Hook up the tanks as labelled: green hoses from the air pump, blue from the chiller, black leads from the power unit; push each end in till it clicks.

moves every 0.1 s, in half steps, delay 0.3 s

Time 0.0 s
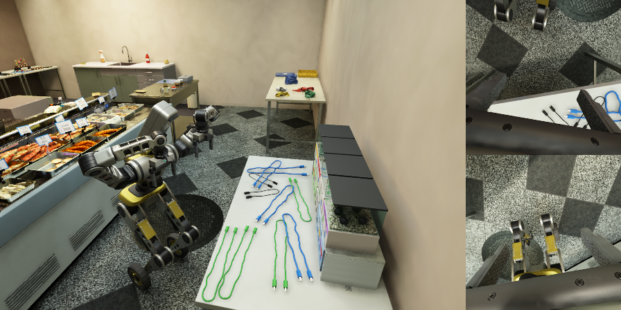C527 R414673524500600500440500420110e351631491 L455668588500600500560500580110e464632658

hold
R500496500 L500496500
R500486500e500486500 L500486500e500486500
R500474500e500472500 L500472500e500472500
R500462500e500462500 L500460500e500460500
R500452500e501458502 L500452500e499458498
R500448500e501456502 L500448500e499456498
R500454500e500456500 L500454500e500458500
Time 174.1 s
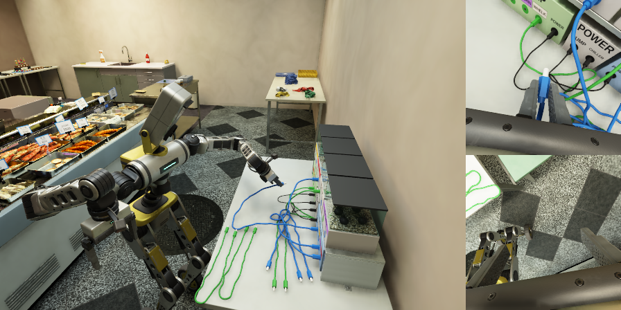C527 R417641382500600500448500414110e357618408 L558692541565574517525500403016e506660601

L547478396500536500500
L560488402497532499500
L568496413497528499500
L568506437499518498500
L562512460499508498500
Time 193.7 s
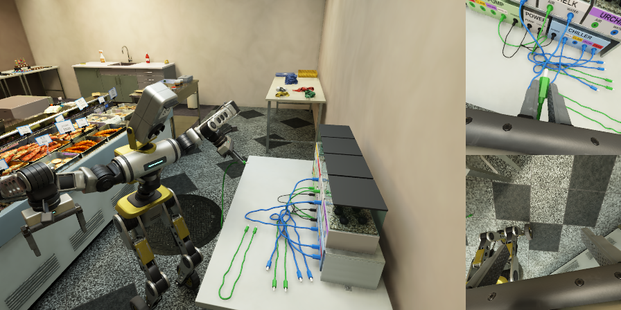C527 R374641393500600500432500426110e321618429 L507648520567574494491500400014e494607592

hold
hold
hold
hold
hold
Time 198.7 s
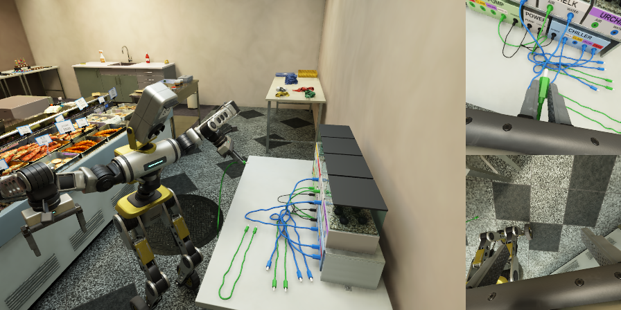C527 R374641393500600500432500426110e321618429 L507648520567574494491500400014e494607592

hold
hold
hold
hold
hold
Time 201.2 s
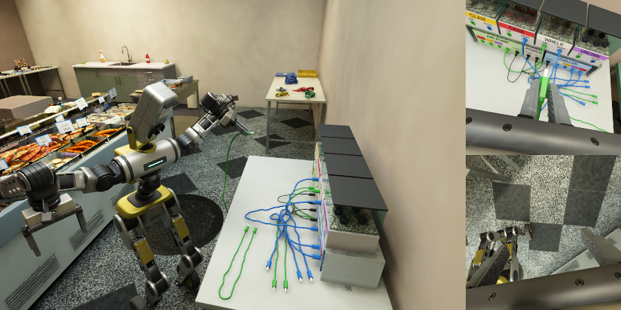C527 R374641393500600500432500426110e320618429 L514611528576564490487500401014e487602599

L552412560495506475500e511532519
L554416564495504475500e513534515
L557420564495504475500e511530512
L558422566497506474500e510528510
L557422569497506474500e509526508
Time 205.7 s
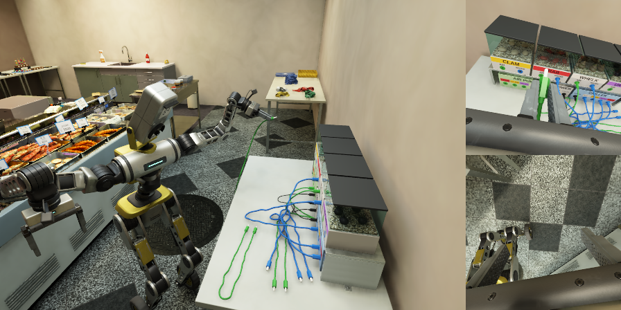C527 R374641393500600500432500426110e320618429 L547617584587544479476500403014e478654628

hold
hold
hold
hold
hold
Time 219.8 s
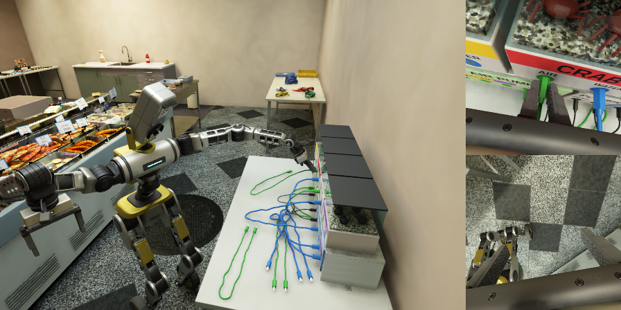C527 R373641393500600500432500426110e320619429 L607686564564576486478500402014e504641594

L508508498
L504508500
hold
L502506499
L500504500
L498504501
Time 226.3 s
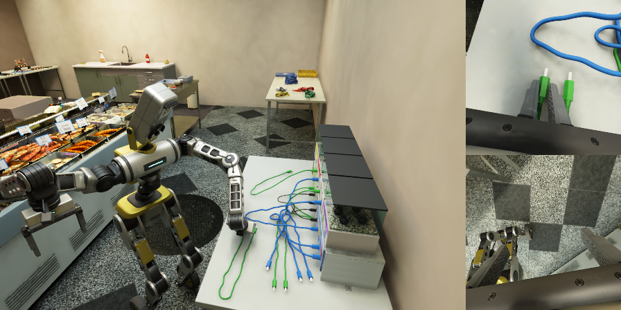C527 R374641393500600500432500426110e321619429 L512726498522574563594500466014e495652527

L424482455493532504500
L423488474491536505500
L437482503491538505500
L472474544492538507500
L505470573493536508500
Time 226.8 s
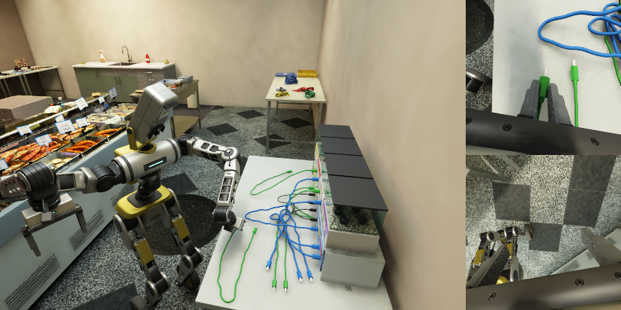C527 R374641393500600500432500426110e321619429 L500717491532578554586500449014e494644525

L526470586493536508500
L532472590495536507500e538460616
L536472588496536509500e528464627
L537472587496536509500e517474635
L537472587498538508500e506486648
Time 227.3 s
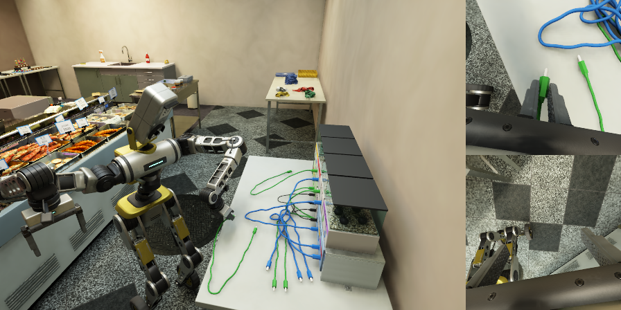C527 R374641393500600500432500426110e321619429 L494710502543584534563499423014e502634541

L540472588497538506500e490498657
L541474589497534504500e475522668
L542472591501528502500e460548665
L542470595503518501500e442558654
L545468596
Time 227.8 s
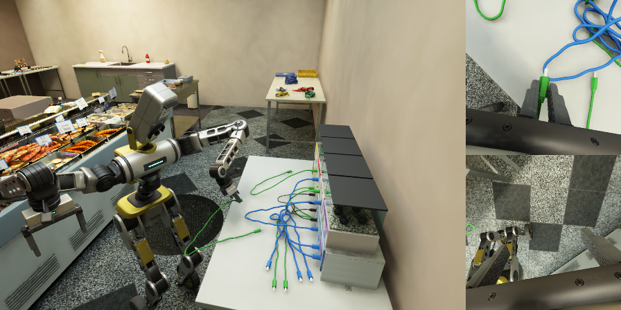C527 R374641393500600500432500426110e321619429 L505703526545588515533500406014e506629579

L544470599502502499500
L544472599
L542472595
L540474588e430564551
L530480566
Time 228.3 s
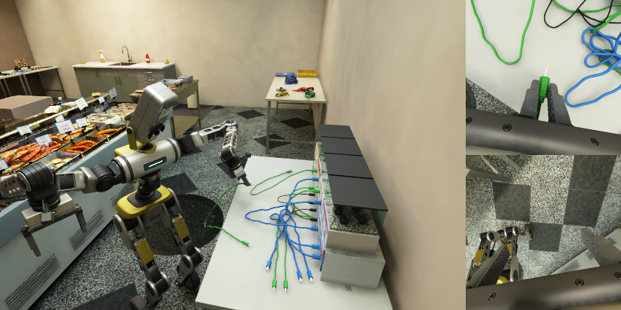C527 R374641393500600500432500426110e321619429 L518694553546588508519499402014e486648623

L518488540
L508494518
L503498505
hold
hold
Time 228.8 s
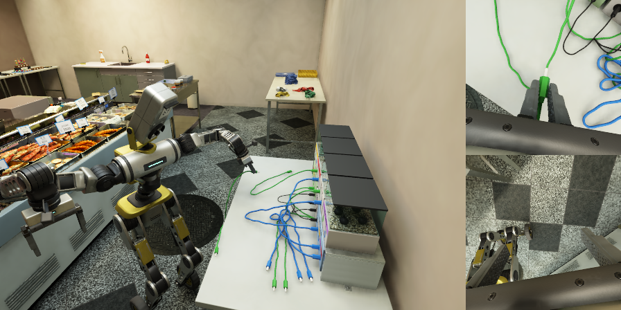C527 R374641393500600500432500426110e321619429 L526689570546588509519500402014e474658631

hold
hold
L497500499
hold
hold
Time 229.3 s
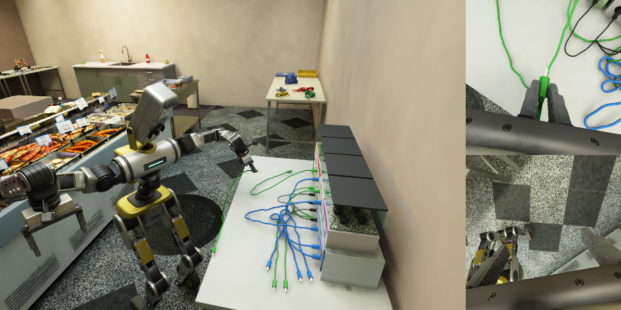C527 R374641393500600500432500426110e321619429 L526689571547588509519500402014e474658631

hold
hold
hold
hold
L512494498
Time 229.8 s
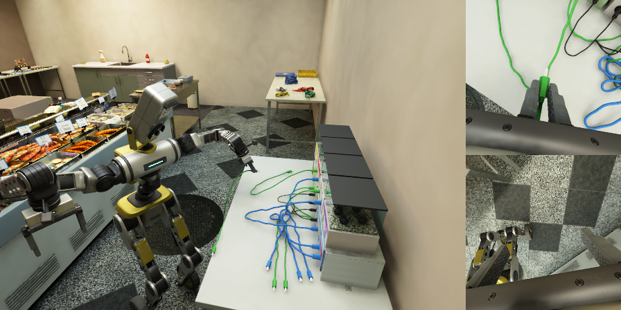C527 R374641393500600500432500426110e321619429 L526689571547588509519500402014e474658631

L527486494500502500500
L551476489500508500500
L573466487500514500500
L586456481499522498500
L589448479498526497500
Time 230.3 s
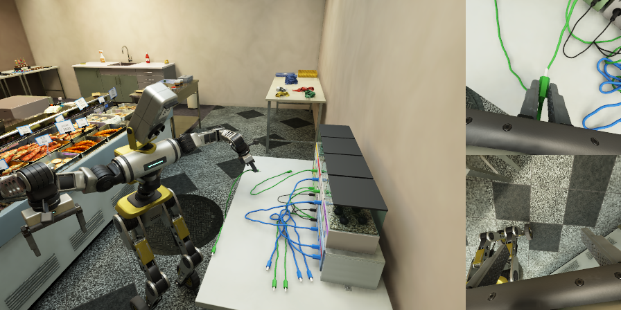C527 R374641393500600500432500426110e321619429 L529687570546588508518500402014e477655629

L580436478500526496500
L568420478501526497500
L547408478501526497500
L528400477499526498500
L512396480498526497500
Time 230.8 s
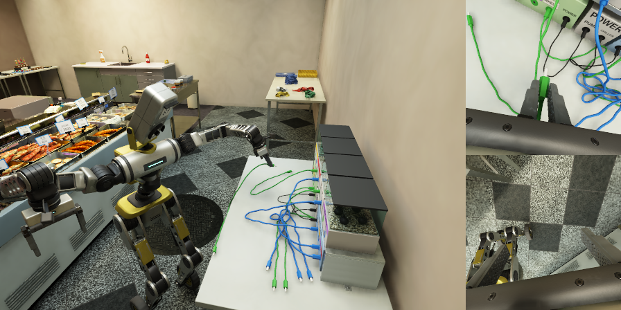C527 R374641393500600500432500426110e321619429 L549675565548588499499500400014e485647623

L501394481500528496500e516458475
L494394481501526497500e513452474
L490394483499526498500e510448474
L488402484499522498500
L489412485499518498500
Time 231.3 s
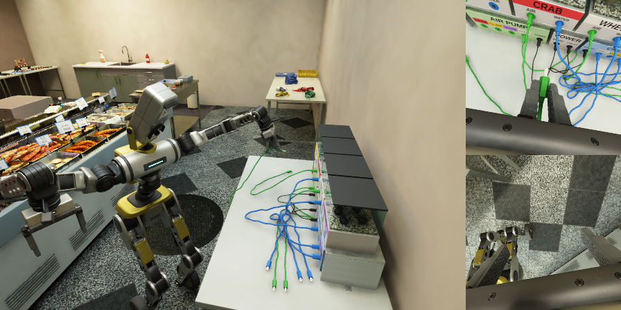C527 R374641393500600500432500426110e321619429 L556645559548586486472500404014e492634614

L493434488500510500500
L495458491500504500500
L498482497
L500494500
hold
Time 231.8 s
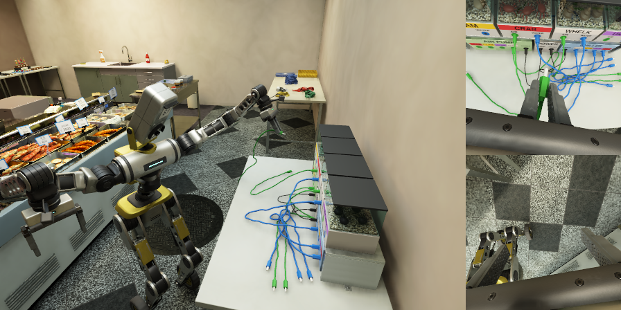C527 R374641393500600500432500426110e321619429 L554624555546586478458499409014e494625609

hold
hold
hold
hold
hold
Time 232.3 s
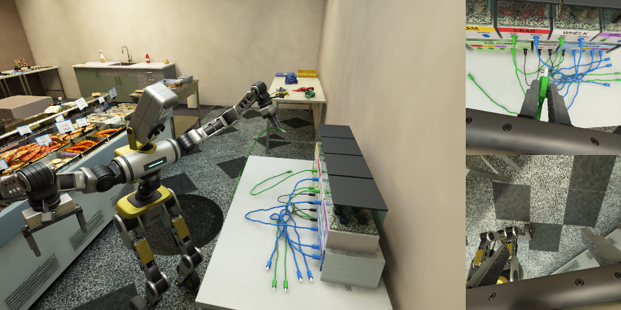C527 R374641393500600500432500426110e321619429 L553621555546586478457500410014e494623608

hold
hold
hold
hold
hold
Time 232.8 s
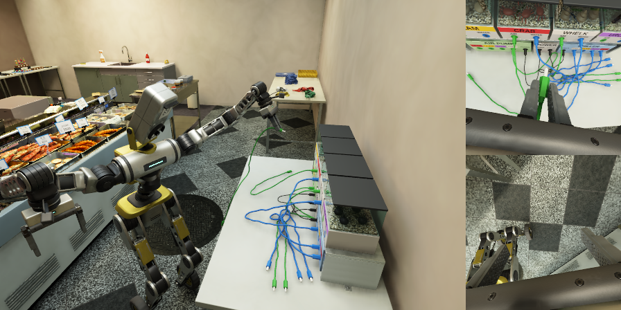C527 R374641393500600500432500426110e321619429 L554622555546586478457500410014e494623608

hold
hold
hold
hold
hold
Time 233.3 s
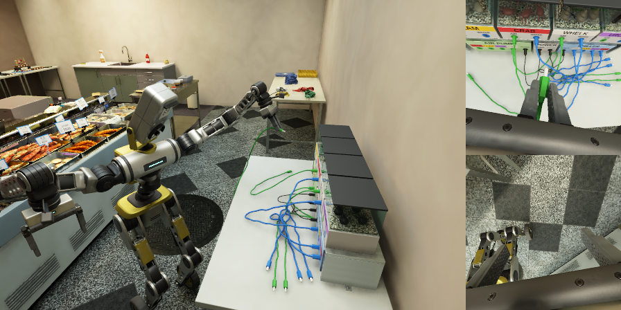C527 R374641393500600500432500426110e321619429 L554622555546586478457500410014e494623608

hold
hold
hold
hold
hold
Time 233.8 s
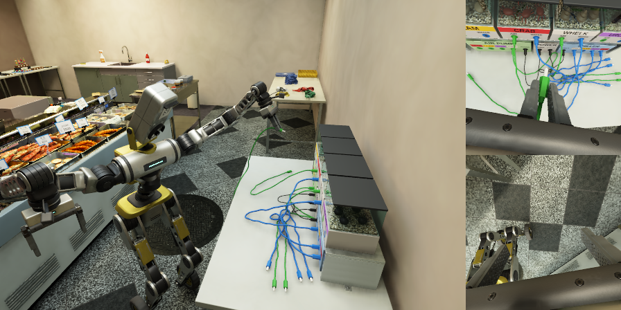C527 R374641393500600500432500426110e321619429 L554622555546586478457500410014e494623608

hold
hold
hold
hold
hold
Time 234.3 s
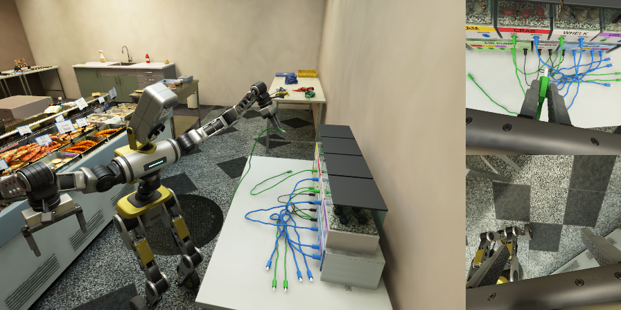C527 R374641393500600500432500426110e321619429 L554622555546586478457500410014e494623608

hold
hold
hold
hold
hold
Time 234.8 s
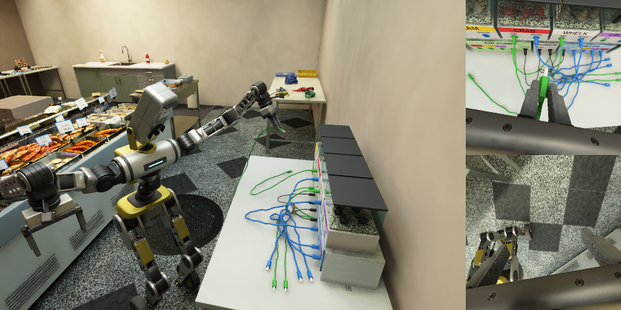C527 R374641393500600500432500426110e321619429 L554622555546586478457500410014e494623608

hold
hold
hold
hold
hold
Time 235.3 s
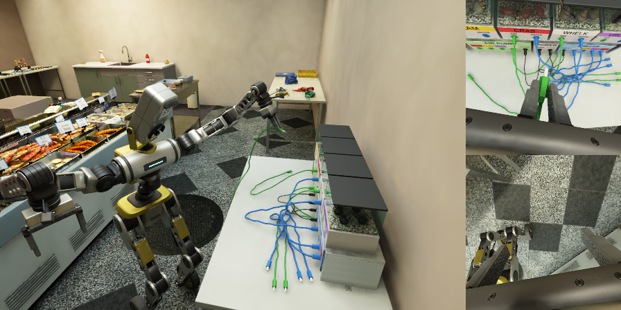C527 R374641393500600500432500426110e321619429 L554622555546586478457500410014e494623608

hold
hold
hold
hold
hold
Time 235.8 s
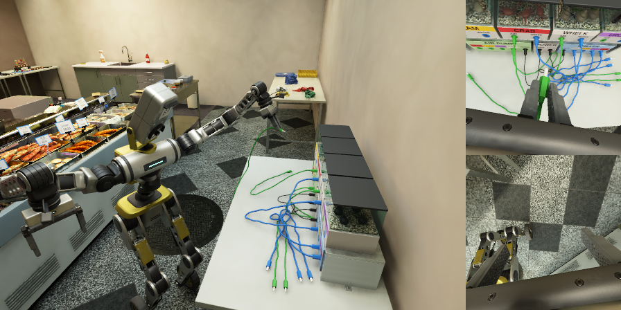C527 R374641393500600500432500426110e321619429 L554622555546586478457500410014e494623608

hold
hold
hold
hold
hold
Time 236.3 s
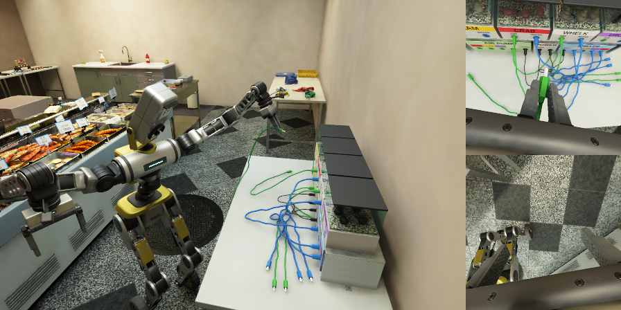C527 R374641393500600500432500426110e321619429 L554622555546586478457500410014e494623608

hold
hold
hold
hold
hold
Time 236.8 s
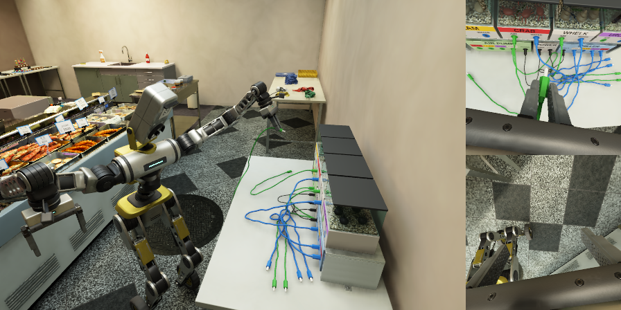C527 R374641393500600500432500426110e321619429 L554622555546586478457500410014e494623608

hold
L494488501498502497500
L487474501496504493500
L475450505495508487500
L464430506491512480500
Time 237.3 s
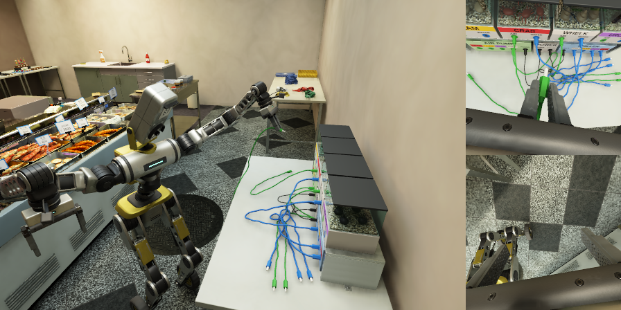C527 R374641393500600500432500426110e321619429 L554622555546586478457500410014e494623608

L454412508486516476500
L449404508485518474500
L449400508483518473500
L449398508483518473500
L449398508481518474500
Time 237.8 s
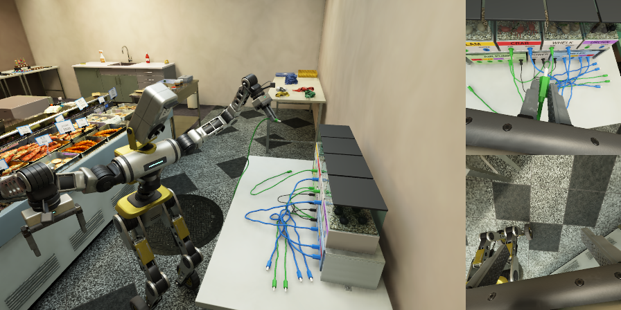C527 R374641393500600500432500426110e321619429 L546607556556576467450500414014e492623610

L449398508481516474500
L449398508479516475500
L449396508477518476500
L448396509477518476500e493472488
L448398509477518476500e498472480
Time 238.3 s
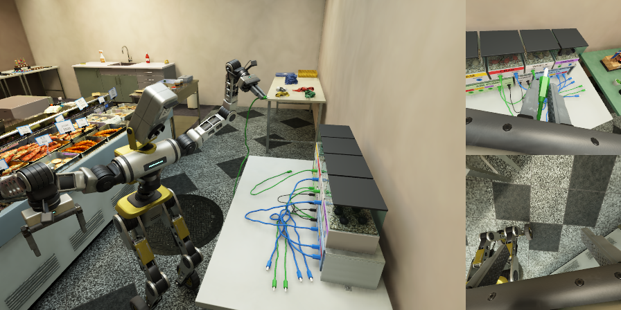C527 R374641393500600500432500426110e321619429 L532580559565554446436500423014e489618611

R500500500 L449398508476518477500
L451398507474518478500
L452404509475516480500
L462414505479514484500e489466476
L494426494487508489500e489460467
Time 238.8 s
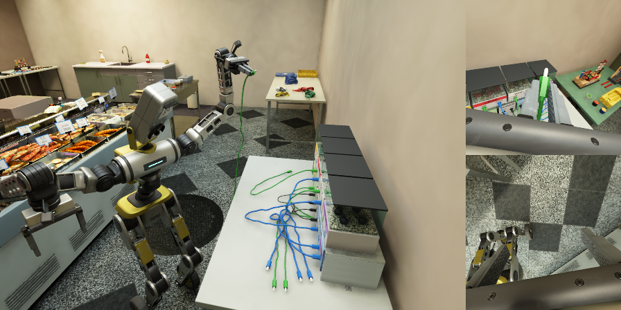C527 R374641393500600500432500426110e321619429 L519552561563526427424499435014e487610608

L528440480e485454460
L542454476497498499500e484460463
L542468476497498499500e487470468
L543480478
L545488477499500498500
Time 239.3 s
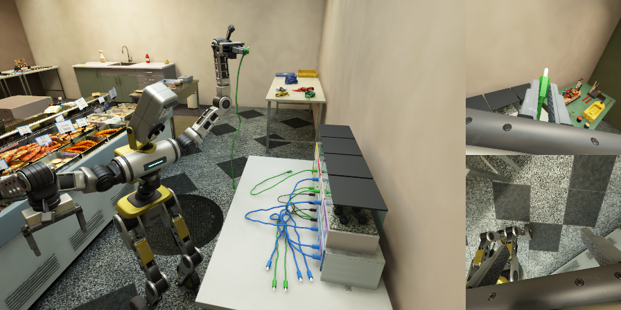C527 R374641393500600500432500426110e321618429 L515529560557507418418500443014e482596599

L545494477
L543498478497500499500
L542500476
L543500478
L542500476499500498500
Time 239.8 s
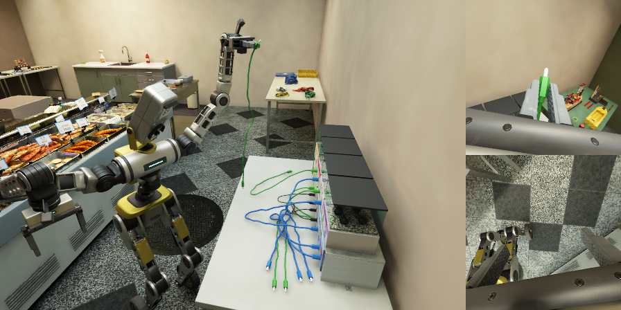C527 R374641393500600500432500426110e321619429 L525525554557506418418500443014e480593593

L542502476
L543504478497498499500
L543506478497498499500
L542516476499500498500
L538526478499500498500
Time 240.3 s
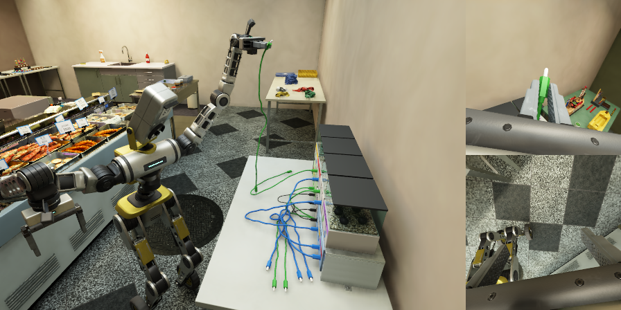C527 R374641393500600500432500426110e321619429 L536525548557504418418500443014e481591587

L524544493
L506562506501500502500
L493580525505500504500
L486594540508498507500
L481598556512496509500
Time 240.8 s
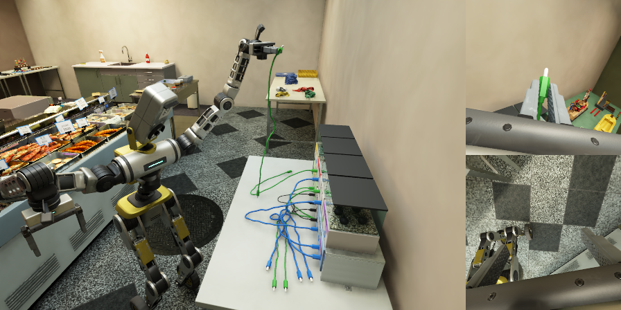C527 R374641392500600500432500426110e321619429 L546531542558502418418500442014e487597587

L480596566515494510500
L480588574515496510500
L482584579516496512500
L487582583514494513500
L490580584513494511500
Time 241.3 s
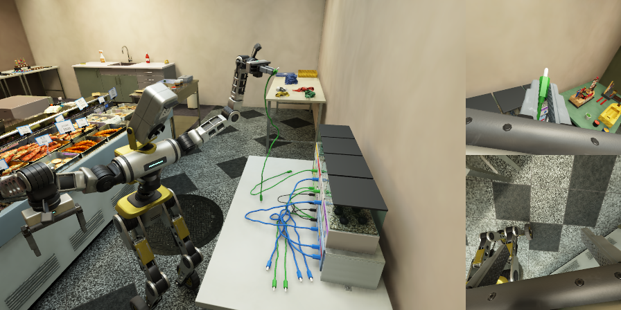C527 R374641393500600500432500426110e321619429 L543558556561514422421500439014e493622608

L494582584513494511500
L498584582514496513500
L505586578514496513500
L512588574513494511500
L519592567513494511500
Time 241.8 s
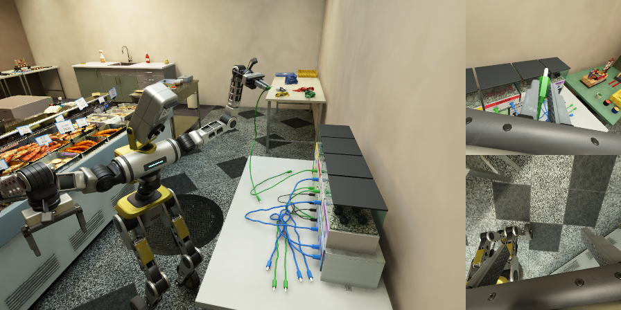C527 R374641393500600500432500426110e321619429 L540577576562527427424500435014e489633617

L527596560511494512500
L534600552512494514500
L540600542512494514500e475536516
L547600531513494511500e482530513
L551600522513494511500e481528511
